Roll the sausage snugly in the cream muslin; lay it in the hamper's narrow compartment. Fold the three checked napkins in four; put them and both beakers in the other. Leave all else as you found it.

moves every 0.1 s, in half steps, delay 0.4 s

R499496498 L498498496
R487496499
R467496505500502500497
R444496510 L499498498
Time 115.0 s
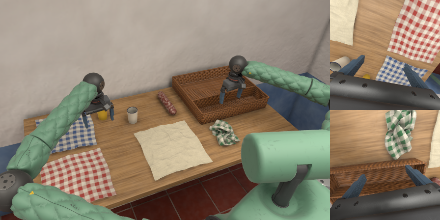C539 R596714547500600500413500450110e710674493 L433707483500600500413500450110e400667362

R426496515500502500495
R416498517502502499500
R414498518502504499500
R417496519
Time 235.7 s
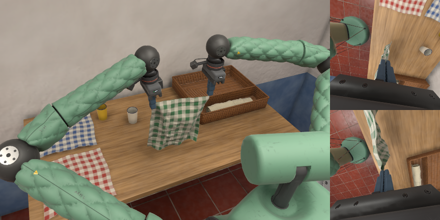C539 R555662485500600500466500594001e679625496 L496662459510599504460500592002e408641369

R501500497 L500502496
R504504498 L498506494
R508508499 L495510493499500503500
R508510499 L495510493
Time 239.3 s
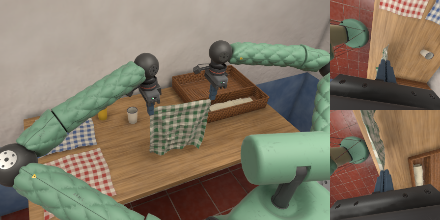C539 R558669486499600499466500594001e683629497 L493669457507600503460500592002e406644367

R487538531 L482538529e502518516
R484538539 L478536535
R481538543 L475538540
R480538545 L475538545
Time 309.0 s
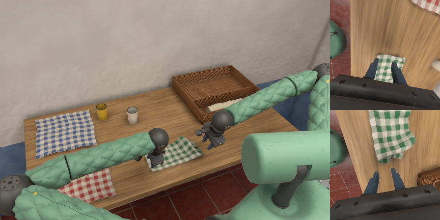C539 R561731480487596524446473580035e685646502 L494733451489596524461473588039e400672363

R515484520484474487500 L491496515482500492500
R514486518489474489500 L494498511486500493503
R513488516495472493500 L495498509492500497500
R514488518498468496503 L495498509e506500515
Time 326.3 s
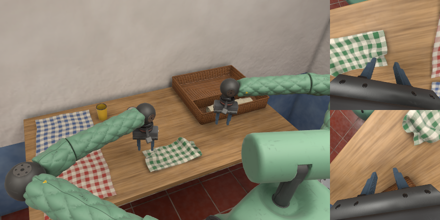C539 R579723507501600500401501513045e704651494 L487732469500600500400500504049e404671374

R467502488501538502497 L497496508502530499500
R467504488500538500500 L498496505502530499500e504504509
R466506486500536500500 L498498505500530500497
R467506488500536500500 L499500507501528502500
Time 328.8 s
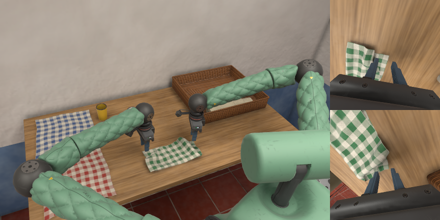C539 R546738497500600499491501600033e665644508 L485739477500600500453500588036e406675379

R502528499 L500526500
R502532499 L498530501
R502532499 L497530499
R502530499 L499528498
R502522499 L499520498
R499514498 L500512500
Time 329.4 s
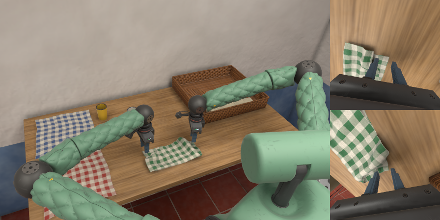C539 R546743498500600499491501600033e665647509 L485743478501600500453500588036e406678380

R499506498 L499506498
R501500497
hold
hold
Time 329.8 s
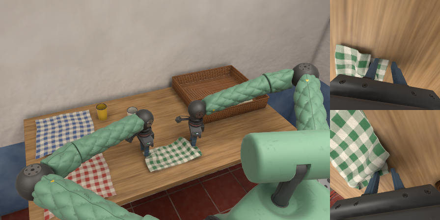C539 R546749498500600499491501600033e664650510 L485749478500600500453500588036e406681380

R499500498500502500494 L501500497500500500491
Re488500503
hold
hold
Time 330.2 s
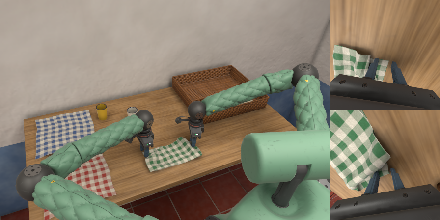C539 R546749498500600499491501600033e664651510 L485749478501600500453500588036e406681380

hold
hold
hold
hold
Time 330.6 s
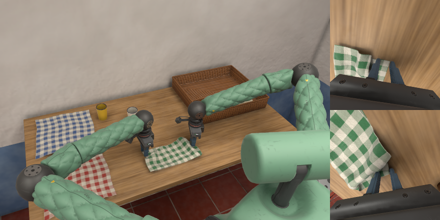C539 R546749498500600499492501600027e664650510 L485749478501600500453500588027e406681380

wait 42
R502500499502500499492 L500500500501500502493
hold
hold
L501500497500500500504
R499500498501500502494 L501500497500500500493e502500506
hold
R501500497502500499500
L499500498
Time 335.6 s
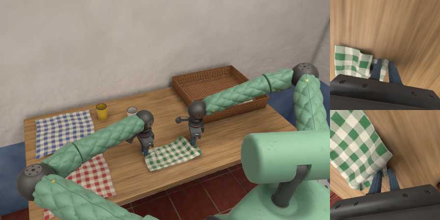C539 R546749498500600499492501600019e664650510 L485749478500600500453500588020e407681380

R499500498
R499500498500500500495 L499500498500500500495
hold
hold
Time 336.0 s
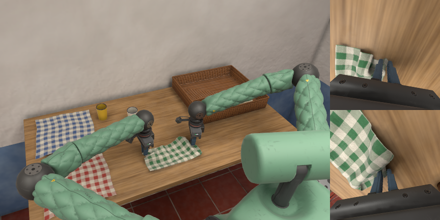C539 R546749498500600500492500600013e664650510 L485749478500600500453500588013e407680380

R499500498500500500495 L499500498500500500495
R499500498502500499495
hold
hold
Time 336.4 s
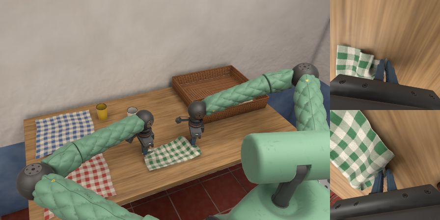C539 R546749498500600499491501600010e664650510 L485749478500600500453500588007e407680380

hold
hold
hold
hold
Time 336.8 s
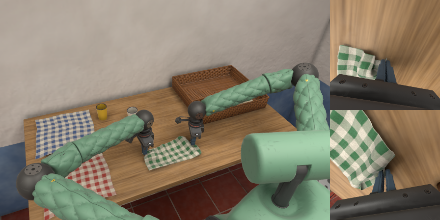C539 R546749498500600500491500600007e663650510 L485749478500600500453500588002e407680380

R499486498500498500500 L501486497
R499472498500496500500 L502472495
R500454500501492502500 L502454495
R500444500501490502500 L502444495500502500500
R498438501500492500500e496476495 L502438495500504500500
R495436504502492499500 L501436497
R494436507502490499500 L500436500e502472504
R496438506499488498500 L499438503500502500500e506472508
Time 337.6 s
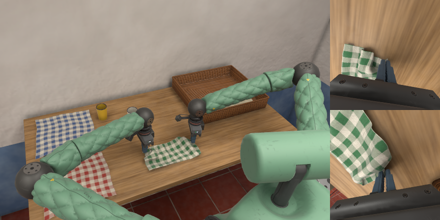C539 R546743498500600500487500599007e666647509 L485743478500600500453500589002e406677380

R495434509500490500500 L498434505e505472507
R495434513500490500500 L498434505500502500500
R493430516500490500500 L496430506500502500500
R493434514500490500500 L495436509500502500500
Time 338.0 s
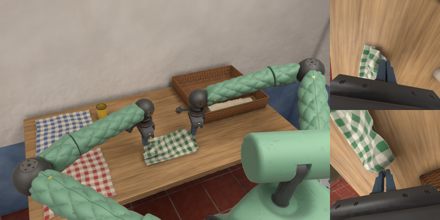C539 R545730500500600500480500598007e667640507 L485730478500600500455500589002e406669379

R492434516500490500500e488480496 L494434511500502500500
R491436519500490500500e483478496 L494436511500502500500
R491438519500490500500 L492438512500502500500
R491442519 L493442514
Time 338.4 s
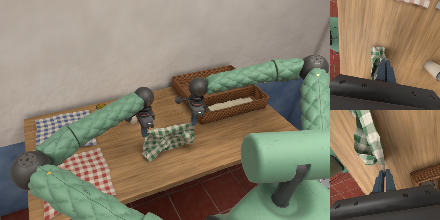C539 R544716503500600500473500596007e668636505 L485716479500600500457500590002e407663380

R489442520500496500500 L492444516e513474516
R489444522502496499500 L491444519
R488444524502496499500 L491442519500502500500
R488446524e477484501 L489446522
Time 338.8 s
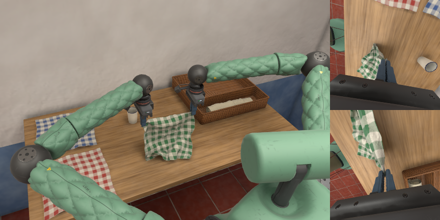C539 R542703507500600500466500594007e667632504 L483703483500600500458500591002e409658381

R485446528500498500500e475486502 L486448525
R486448529500496500500e473488502 L485450528
R487450531500496500500e473492502 L486450529503502501500
R485452532e468490502 L485450532
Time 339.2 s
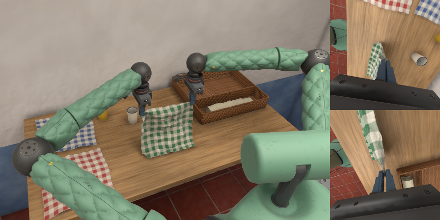C539 R540691513500600500463500593007e665628503 L481691487500600499459501591002e412652384

R486456529502498499500 L486456529
R486460525502496499500 L487462527500500500500
R489470522 L489470522
R493480514 L491478515
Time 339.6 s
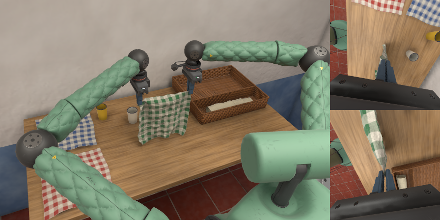C539 R537681520500600499461501592007e662624502 L478681494500600500459500591002e415647387

R496486506501500502500
L499494498
hold
hold
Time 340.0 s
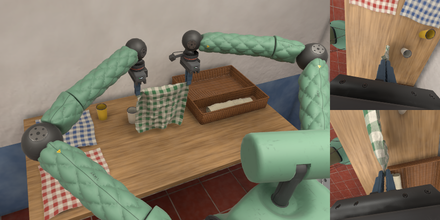C539 R534674526501600500460501591007e658623502 L476674500500600500459500591002e417644391

hold
hold
hold
hold
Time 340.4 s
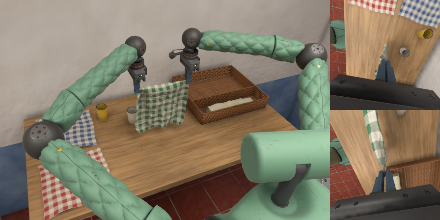C539 R534673526500600500459500591007e659623502 L475673501500600500459500591002e418644391

hold
hold
hold
hold
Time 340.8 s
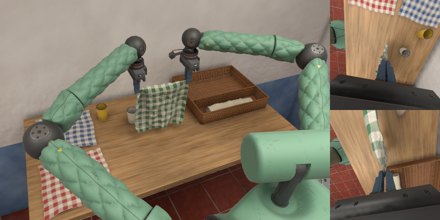C539 R534673526500600500460500591007e659623502 L475673501500600500459500591002e418644391

hold
hold
hold
R504498488 L505496487
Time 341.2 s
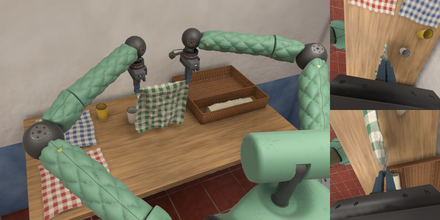C539 R534673526500600500460500591007e659623502 L475673501500600500459500591002e418644391

R509498475 L509496475
R515496463 L515496462
R519494456e508500499 L519496456e490504487
R521496452e510498498 L521498452e491504484
R521496452e510500498 L521498452e490506487
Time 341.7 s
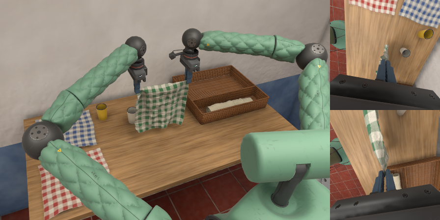C539 R535673524500600500460500591007e660623502 L476673498500600500459500591002e417644390

R520498453e508504499 L520500453e490508487
R518498454e508504499 L518498454e490506487
R520498453e510504498 L520498453e492506486
R521496452e510502498 L521496452
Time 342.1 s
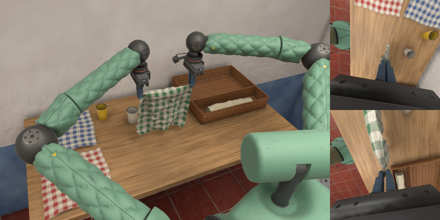C539 R539673515500600500459500591007e665621500 L481673489500600500459500591002e414644385

R521496452e508502499 L520496453
R521496452e508502499 L519496451
R520498453e508502499 L520498453
R520498453 L520496453
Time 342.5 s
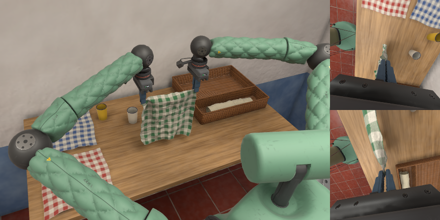C539 R543673505500600500459500591007e670621498 L485673479500600500459500591002e412643380

R520496453 L520496453
R521496452 L521498452
R519496457 L519498456
R518498460 L516498461
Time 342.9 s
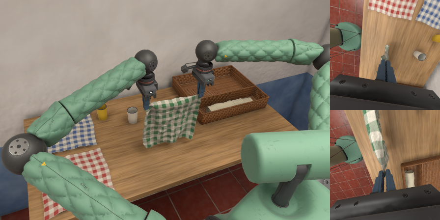C539 R548673496500600500459500591007e674620497 L489673470500600500459500591002e409643375

R513498469e501498497 L513498469
R509498479 L511498478
R504496488 L504496488
hold
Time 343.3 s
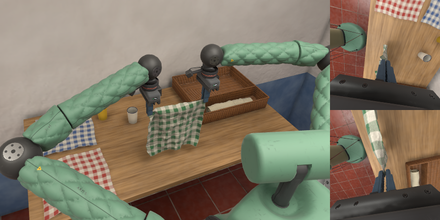C539 R552673487500600500460500591007e678621496 L493673461500600500459500591002e408643371

L501498497
hold
hold
hold
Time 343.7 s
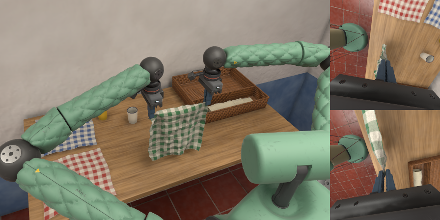C539 R553673484500600500460500591007e679620495 L494673458500600500459500591002e407643370

hold
hold
hold
hold
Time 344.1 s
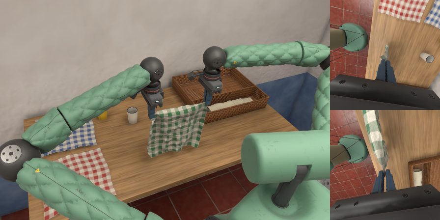C539 R553673484500600500460500591007e679620495 L494673458500600500459500591002e407643370

hold
R500508500 L498508501
R497520503 L497518503e498512505
R494530511 L493530509e499516509
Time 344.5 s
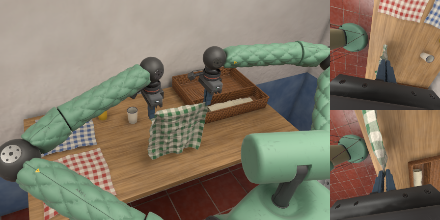C539 R553673484500600500460500591007e679620495 L494673458500600500459500591002e407643370

R490534517 L492534516
R488536524 L488538524
R486534529 L484534530
R482532535 L482530535
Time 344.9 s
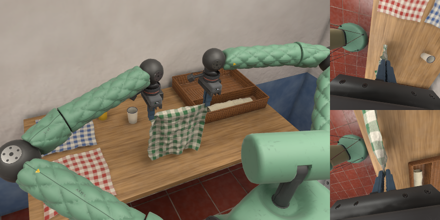C539 R552677485500600500459500591007e678621496 L493677459500600500459500591002e407644371

R480530541e472516516 L480528541
R479530543e467514516 L479532543
R481530543e470518517 L481532543
R481532543e471522518 L481532543
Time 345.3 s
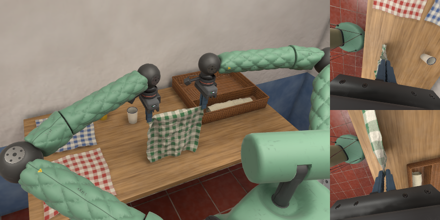C539 R549685492500600500460500591007e675625499 L490685466500600500459500591002e407649374

R480532541e468522517 L482532540
R480534541e468522517 L481534538
R482534540e468522517 L480536541
R482534540 L480534541
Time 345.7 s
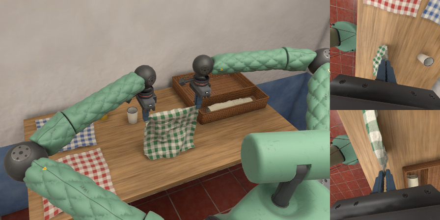C539 R545692502500600500460500591007e671628501 L486692476500600500459500591002e408653378

R480534541 L480534541
R479534539 L480534541e511520528
R481532538 L481532538
R481528538 L481528538
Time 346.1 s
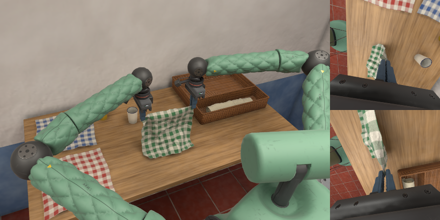C539 R541701512500600500459500591007e667632504 L482701486500600500459501591002e410657383

R481526538 L481528538
R481526538e462518513 L483528537
R483526537e461516511 L482526535
R484522535 L481522534
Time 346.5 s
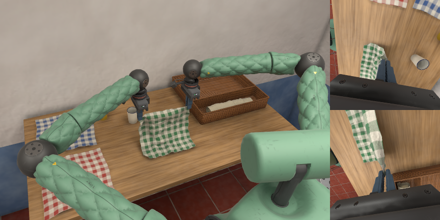C539 R537708521500600500460500591007e662636507 L478708495500600500459500591002e412661387

R484518530 L484518530
R488512522 L490512523
R493508514 L493508514
R495502504 L496502506
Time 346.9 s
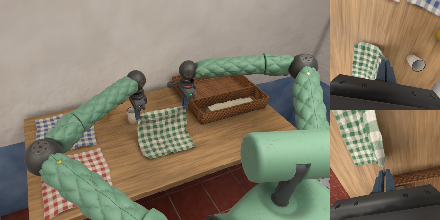C539 R533714529500600500460500591007e657638509 L474714503500600500459500591002e414664392

hold
hold
hold
R506498482 L505500485e500502500
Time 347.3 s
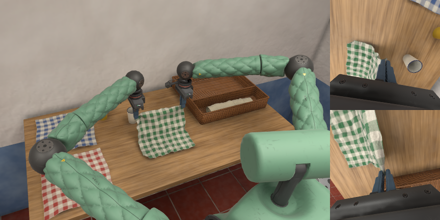C539 R531717533500600500459500591007e654640509 L472717507500600500459500591002e415666394

R510500466503500501500 L511500469503502501500
R516502450505500502500 L517500456505502502500
R518504439505502502500 L517504447505502502500
R521508440505502502500e510500498 L519510447505502502500
R519512440507502501500 L518512449507502501500
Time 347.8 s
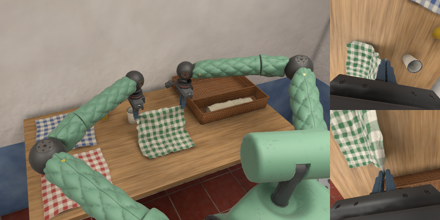C539 R532717531500600500460500591007e656640509 L473717506500600500459500591002e414665392

R517514447508502503500 L520514453508502503500
R517518452510500504500 L518518454510500504500
R519522456513500505500 L517522458512500504500e488510477
R517524458513500505500 L516524461513500505500e488510477
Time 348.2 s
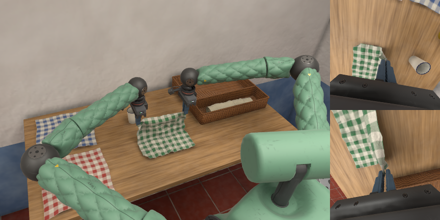C539 R536719519498600505460495592007e661639508 L477719495498600505461495592002e410666385

R515526462513500505500 L516526461513500505500
R516530465514500507500e501508502 L515532463515500505500
R513530469516500507500 L512530467516500507500
R513530469516500507500 L513532469516500508500
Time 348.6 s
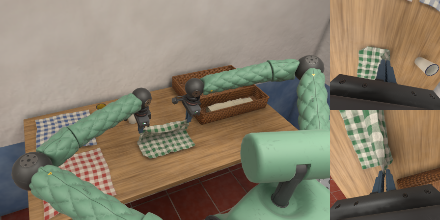C539 R539724509495599513461486591007e666639507 L480724486495599513462486591002e406667378

R511532469516500507500 L512532471518500508500
R511532474518500508500 L511532474518500508500
R510532477518500508500 L510532477518500508500
R509532479518500508500 L509532479518500506500
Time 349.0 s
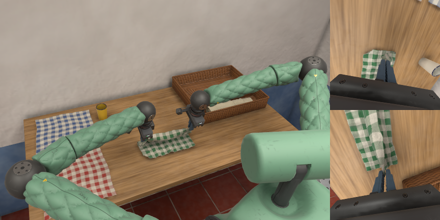C539 R542731502490597524462474589007e667640507 L484730479490597524462474589002e403671373

R506530482516500507500 L506530482516500507500
R504524488514500507500e483516507 L505524487514500507500
R503518492510500504500 L503518492511500506500
R504512494510500503500 L504512494508500503500
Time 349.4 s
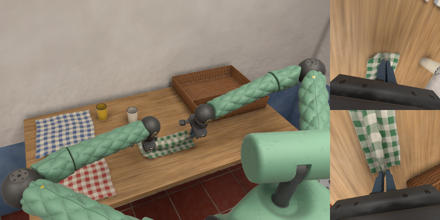C539 R544738497485592536464461585007e667644508 L486738474485592537464460585002e401676368

R502506495 L500504496505500502500
hold
hold
L502498499
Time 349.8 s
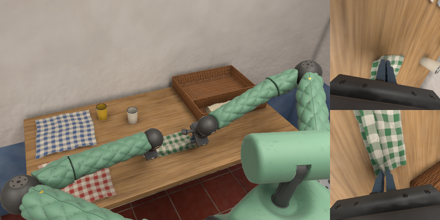C539 R545743495482588545466452581008e665647509 L486743472481587545466451580002e401680367

hold
hold
R502498499
R503498501
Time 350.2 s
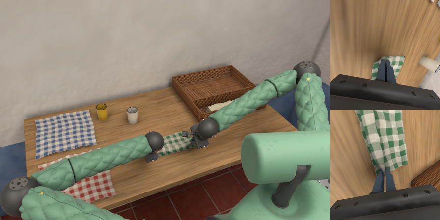C539 R545744495481587546466450580008e664647509 L486744471481587546466450580002e401680367

L502498499
hold
hold
hold
R497484503496500500500 L498482505497500497500
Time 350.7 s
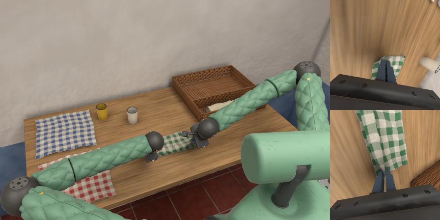C539 R545744495481587546466450580008e665647509 L487744471481587546466450580002e401681367

R496468510492500497500 L495468513491500495500e503478512
R493454520487500495500 L490454523487500495500
R489448526484500493500 L488450529484500493500
R484448535482500492500 L483448537482500492500
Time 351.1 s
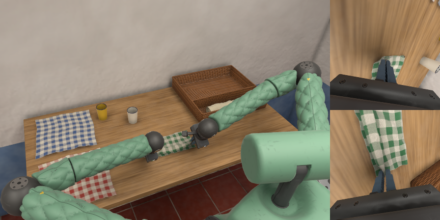C539 R545743495481587545466451580008e665647509 L486743472481587545466451580002e401680367

R481450543479500491500 L481450544479500491500
R480454545478500489500 L480454547479500491500
R481460543479500491500e478488500 L483460544481500491500
R489480522490500497500 L489482520e512494525
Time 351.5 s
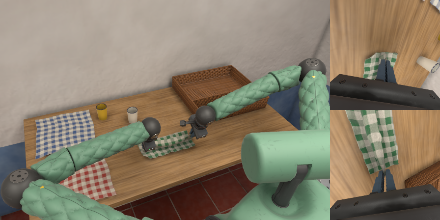C539 R543733501486593535464462585007e667641507 L484733479486593535464463585002e403673371

R501504497503500501500 L500502496503500501500e502502504
R509524475512500504500 L510522477514500507500
R514536466518500508500 L514538466516500508500
R514540466518500508500 L513542464518500508500
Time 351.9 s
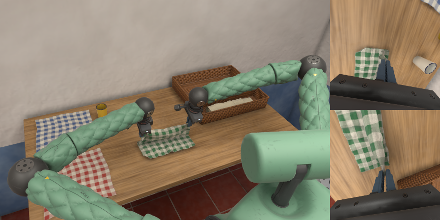C539 R539727510491597522462476589007e666638506 L480727487491597522462477589002e405669377

R514540471518500508500 L511538469518500506500
R511536474518500508500 L511536474518500506500
R509532475518500508500e482522509 L510534477516500508500
R507528480513500505500e480516508 L508528482514500507500
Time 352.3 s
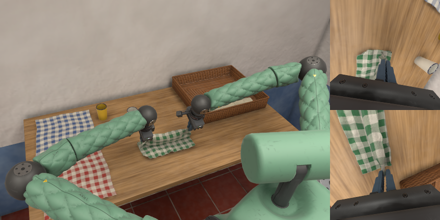C539 R542734504487594532463465586007e667641507 L483734481486593533463464586002e403672373

R504522488508500503500 L504520488510500503500
R501516493505500502500 L501516493505500502500
R501510497 L503512497
R502504499503500501500 L504504498503502501500
